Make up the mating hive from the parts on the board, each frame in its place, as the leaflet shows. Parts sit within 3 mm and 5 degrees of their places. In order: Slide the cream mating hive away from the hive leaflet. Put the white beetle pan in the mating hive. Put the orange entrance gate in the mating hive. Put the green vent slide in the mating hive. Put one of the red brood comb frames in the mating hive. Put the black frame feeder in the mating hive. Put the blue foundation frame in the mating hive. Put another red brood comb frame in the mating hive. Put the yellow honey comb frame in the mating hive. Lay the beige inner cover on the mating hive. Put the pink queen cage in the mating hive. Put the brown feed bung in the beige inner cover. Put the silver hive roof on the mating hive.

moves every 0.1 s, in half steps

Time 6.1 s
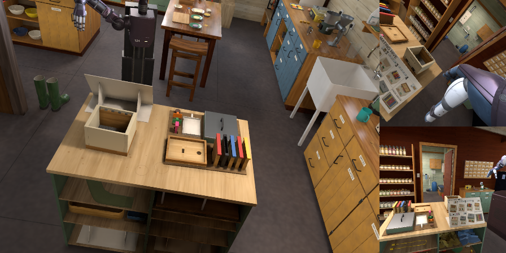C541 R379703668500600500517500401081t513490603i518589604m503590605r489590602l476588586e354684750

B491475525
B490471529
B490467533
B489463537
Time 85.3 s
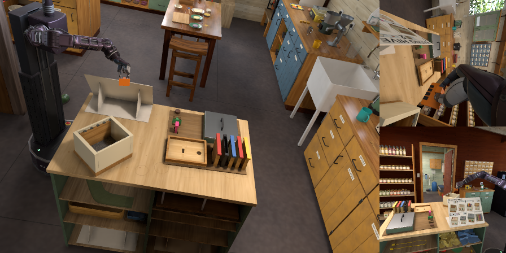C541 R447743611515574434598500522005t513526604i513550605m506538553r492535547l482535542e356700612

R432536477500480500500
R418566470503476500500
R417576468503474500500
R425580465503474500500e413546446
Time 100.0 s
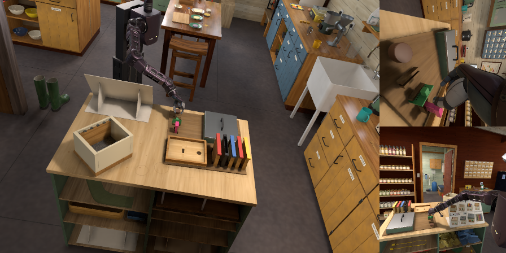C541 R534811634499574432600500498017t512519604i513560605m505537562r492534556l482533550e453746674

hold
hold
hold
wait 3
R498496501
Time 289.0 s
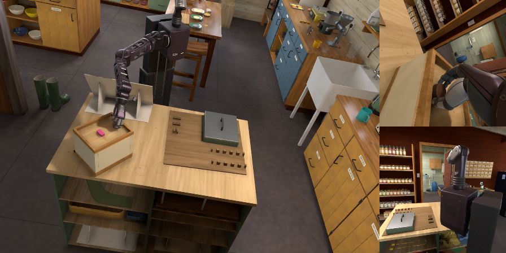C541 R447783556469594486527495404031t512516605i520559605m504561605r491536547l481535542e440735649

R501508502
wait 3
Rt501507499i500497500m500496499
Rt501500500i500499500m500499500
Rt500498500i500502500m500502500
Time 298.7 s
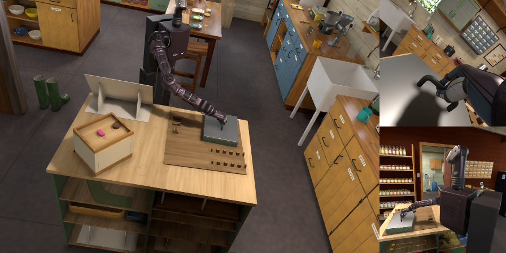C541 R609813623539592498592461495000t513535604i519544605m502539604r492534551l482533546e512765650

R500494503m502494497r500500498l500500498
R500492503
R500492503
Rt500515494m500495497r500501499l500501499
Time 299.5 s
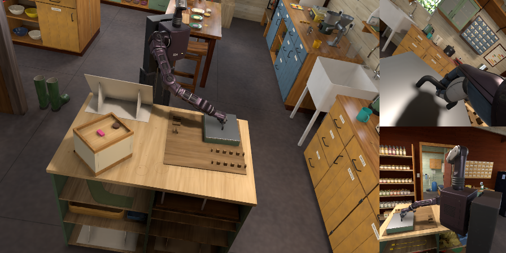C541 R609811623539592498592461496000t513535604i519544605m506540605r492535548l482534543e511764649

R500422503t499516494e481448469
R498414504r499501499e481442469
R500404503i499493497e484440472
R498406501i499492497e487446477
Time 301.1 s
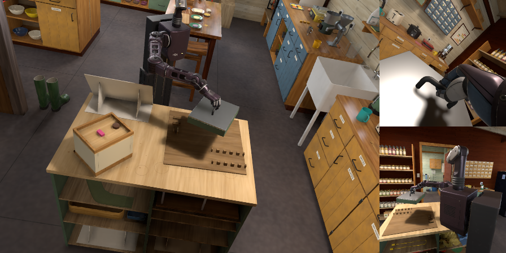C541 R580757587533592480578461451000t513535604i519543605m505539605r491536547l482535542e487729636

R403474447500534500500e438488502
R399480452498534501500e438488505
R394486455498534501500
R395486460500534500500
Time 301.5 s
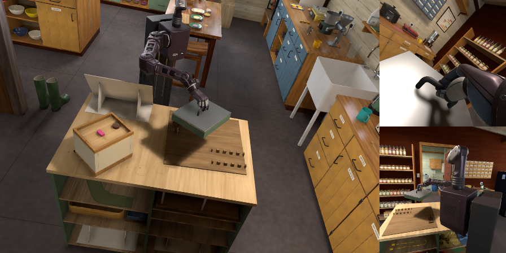C541 R560754576527592472564461434000t513535604i520543605m505539605r491536547l482535542e474727636

R394488461500534500500
R394488461498534501500
R394490461498534501500
R396490461500532500500e459494512
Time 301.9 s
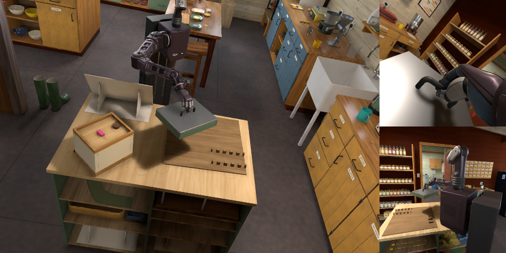C541 R538752566520592466547461421000t513535604i520543605m505539605r491536547l482535542e463728638

R395490460501532502500e464490513
R396486461501532502500
R396486461498534501500
R395486460498534501500
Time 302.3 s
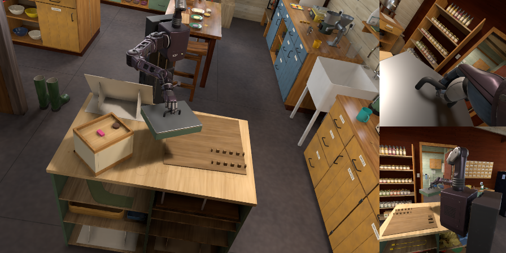C541 R517751557512592463527461412000t513535604i520543604m505539605r491536547l482535542e457727641

R398490463500532500500
R403490464500532500500
R424490473498526501500
R445490482498518501500
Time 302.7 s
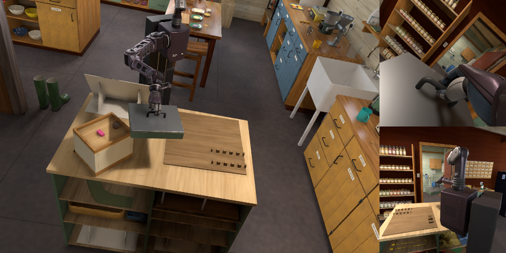C541 R497750548504592462508461408000t513535604i520543605m505539605r491536547l482535542e454727642

R472492494
R491494502500504500500
hold
hold
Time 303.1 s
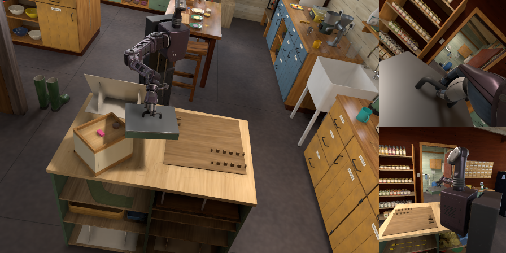C541 R494750547502592462504461408000t513535604i520543604m505539605r491536547l482535542e454727642

hold
hold
hold
R502496506
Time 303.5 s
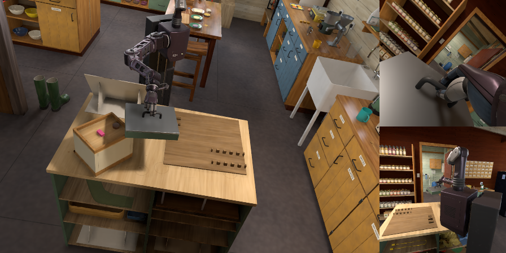C541 R494750547502592461504461408000t513535604i520543605m505539605r491536547l482535542e454727642

hold
hold
hold
B499499501
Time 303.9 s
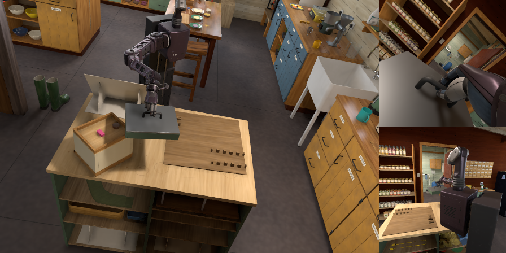C541 R494750547502592461504461408000t513535604i520543604m505539605r491536547l482535542e454727642

Rt500516494m499492495 B495497503
B490493506
B485489508
B480485511
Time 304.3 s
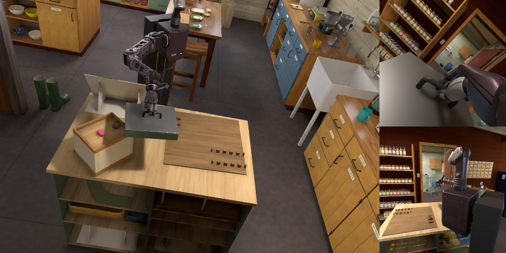C541 R493750548503592462506461408000t512535604i520543605m503538604r491536547l482535542e451727642

B474481515
B470478518
B465475520
B461472522
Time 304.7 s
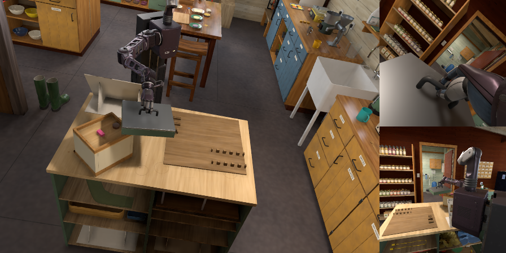C541 R488750552505592462510461408000t512535604i520543604m502538604r491536547l482535542e443727644

B457468525
B454465528
Ri497492496 B450462530
B447461531
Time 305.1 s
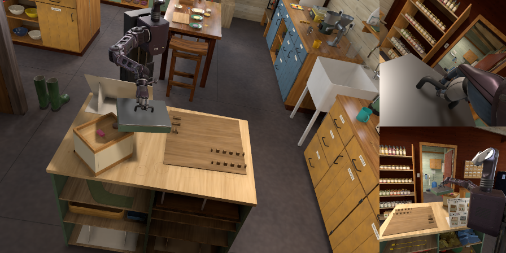C541 R481750558508592462517461409000t512535604i520543604m502538604r491536547l482535542e429727646

B444458533
Ri498493497m501492495 B443457534
B441455535
B440455535
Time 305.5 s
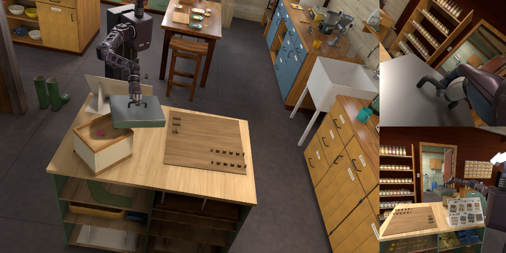C541 R472750564511592463526461411000t513535604i519543604m505538604r491536547l482535542e411727647

Rm499494497 B438453537
B437453537
B439454536
R499494506 B439454536
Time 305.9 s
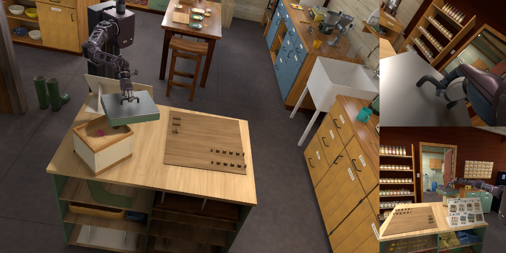C541 R460750571515592464535461415000t513535604i519543604m506538605r491536547l482535542e391727647

B440455535
Rt498516493 B441456535
B443457534
B445459533
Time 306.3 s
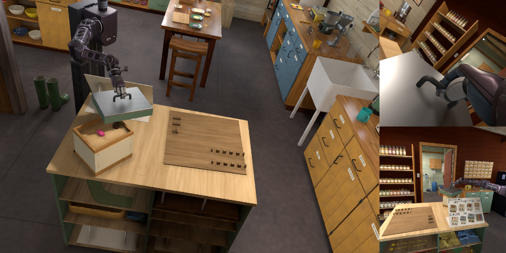C541 R451750575518592466542461418000t513535604i519543604m506538605r491536547l482535542e373727644

B447461531
B450463529
B454466527
B458469524
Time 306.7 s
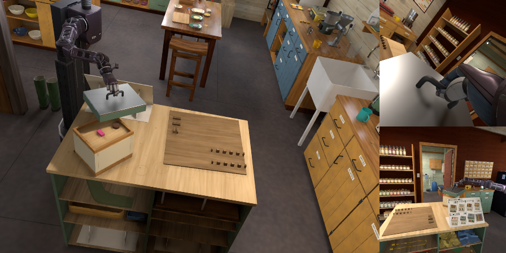C541 R440750579521592468550461423000t513535604i519543604m506538605r491536547l482535542e358727641

B462472522
B466475520
B471479517
Ri499493497m498493495 B476483514
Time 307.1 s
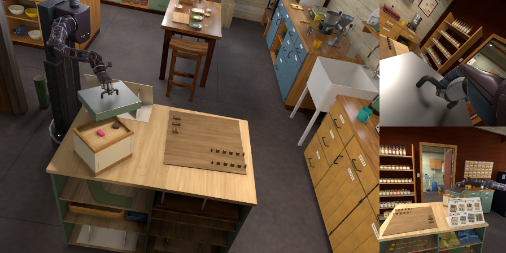C541 R433750580523592469554461426000t513535604i519543604m506538605r491536547l482535542e348727637

B481486511
B486490508
B492494505
B496497502
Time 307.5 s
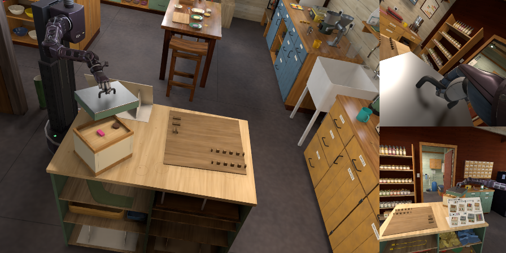C541 R430750581524592470556461427000t513535604i519543604m506538604r491536547l482535542e343727636

B499493502
B499485505
B498474509
B497464512
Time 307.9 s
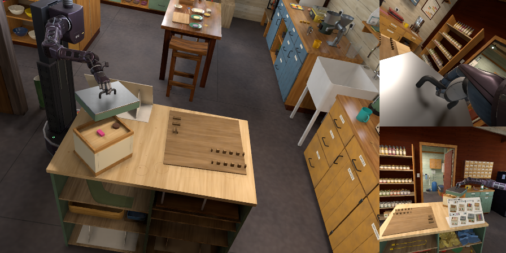C541 R431750579524592470557461428000t513535604i519543604m506538604r491536547l482535542e343727631

B497456514
Rt497516493i499494498 B497450516
B497446518
B497445518
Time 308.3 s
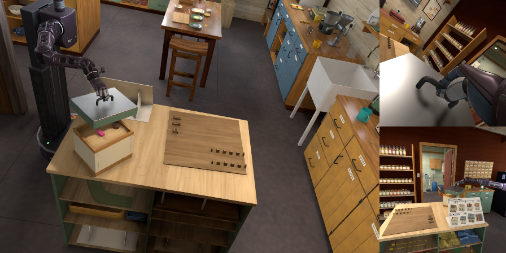C541 R431750563526592471561461430000t513535604i519543605m506538604r491536547l482535542e341727613

B496445518
B496448517
B497453516
B498460513
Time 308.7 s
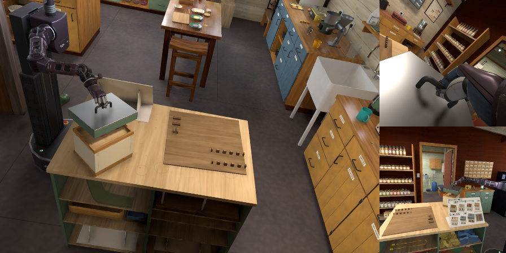C541 R432750550527592472564461433000t513535604i520543605m506538604r491536547l482535542e340727594

B498469510
B498479507
hold
hold
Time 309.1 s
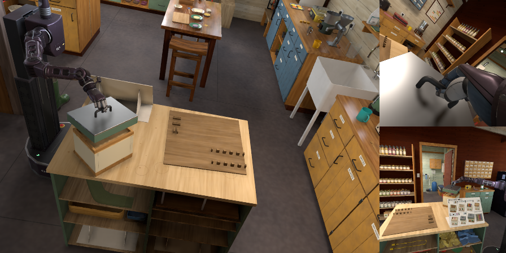C541 R433750542528592473565462435000t513535604i520543605m506538604r491536547l482535542e339727586

hold
hold
hold
hold
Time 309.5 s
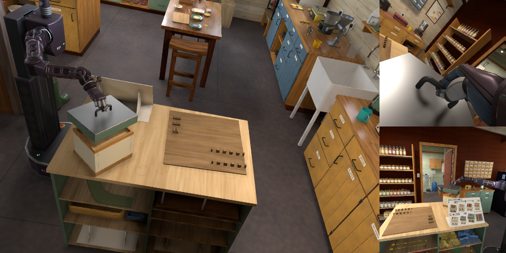C541 R433750543528592473565461435000t513535604i520543605m506538604r491536547l482535542e339727586

hold
hold
hold
hold
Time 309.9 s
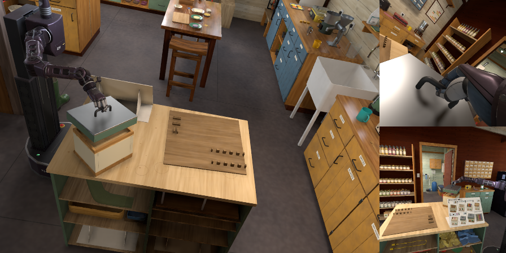C541 R433750543528592473565461435000t513535604i520543605m506538604r491536547l482535542e339727586

hold
R497514500503504498500
R498534497508506494500
R498544494511508494500
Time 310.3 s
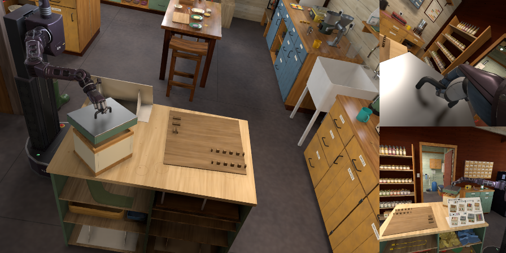C541 R433754542529592475563462433000t513535604i520543605m506538604r491536547l482535542e340728586

R498538494509508495500
R499522498505504496500
R497504502
hold
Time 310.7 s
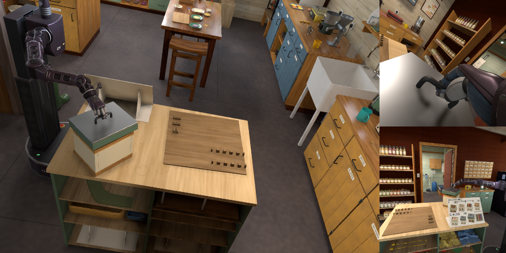C541 R433760541530593478560464429000t513535604i520543605m506538604r491536547l482535542e340731586

hold
hold
R498498497503500500500
R498500491508500501500
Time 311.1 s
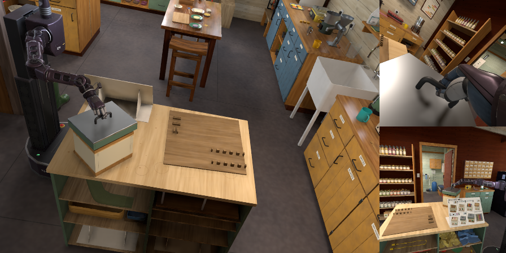C541 R433760541530593479560464429000t513535604i520543605m506538604r491536547l482535542e340731586

R496502488510500503500
R496502488510500503500
R495504491508500501500
R497506492
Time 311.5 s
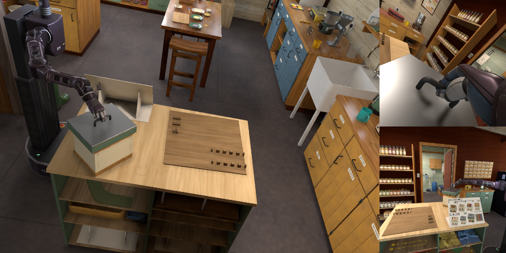C541 R433762538528595485561470426000t513535604i520543605m506538604r491536547l482535542e343731587

R497508500503500500500
R496508505
R496504511
R495498514
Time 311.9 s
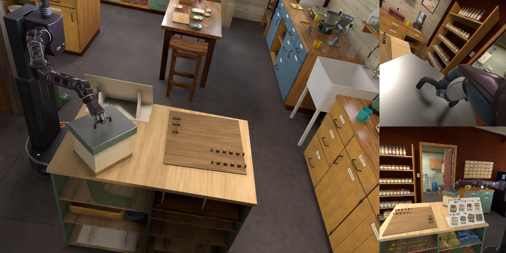C541 R433764537528595487561472426000t513535604i520543605m506538604r491536547l482535542e344732588

R497496515
R498494517
R497496515
R497496515t496516493m498492495
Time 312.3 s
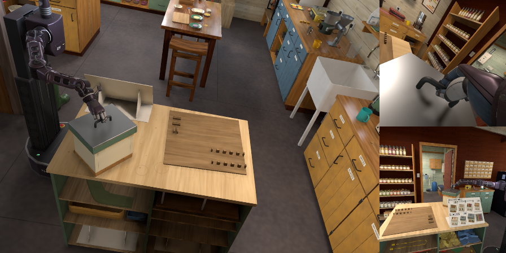C541 R433765540528595487561471426000t513535604i520543605m506538604r491536547l482535542e342732587

R496500511497500500500
R497502510
R498504507496500501500
R498504507496498501500
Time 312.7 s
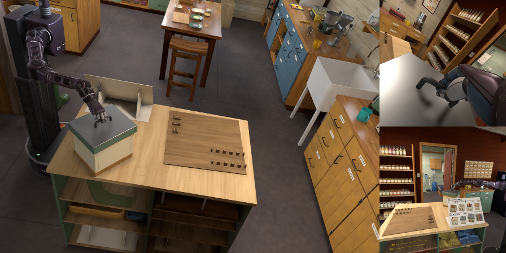C541 R433766541528595485561470426000t512535604i520543605m505538604r491536547l482535542e342733587

R496506508494498499500
R496504508
R496500505497500500500
hold
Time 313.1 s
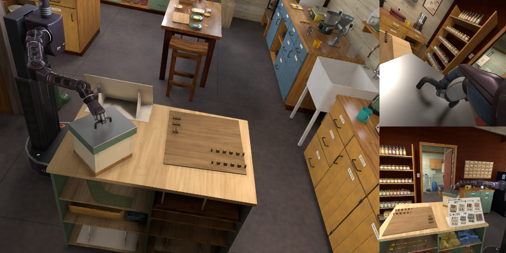C541 R433768541528594483561468428000t512535604i520543605m505538604r491536547l482535542e341733587

hold
R496494505
hold
hold
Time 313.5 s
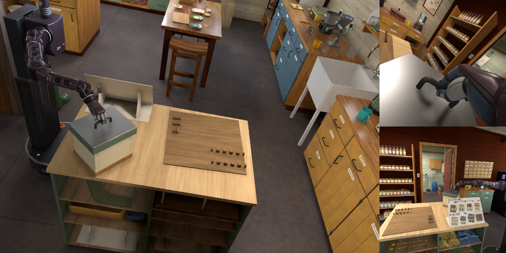C541 R433768541528594482561468428000t512535604i520543605m505538604r491536547l482535542e341734587

R498508504
R498520504502502499500
R498526504
R498522504
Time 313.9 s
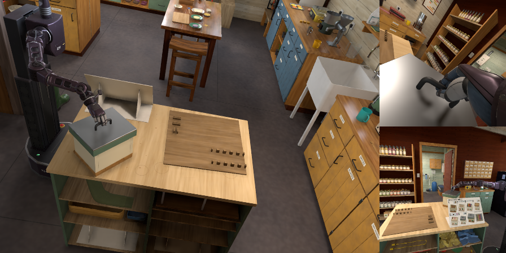C541 R433772541529594483561468427000t512535604i520543605m505538604r491536547l482535542e341735587

R498514504
R496508505
hold
hold
